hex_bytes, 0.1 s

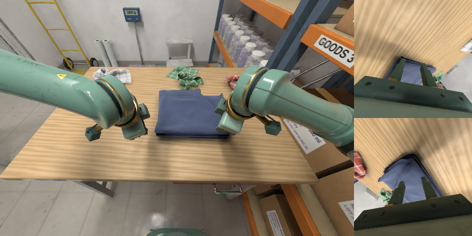R 150 341 271, 1 92 40, -42 36 -83, 43. L -116 341 266, 3 88 47, -36 -43 83, 41. Base. Head 0 50. Camera 1250, 0 77 64, 100 0 0

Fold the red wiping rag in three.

8008008008008008009B6800800800800800800A1B87D86C7FC800800
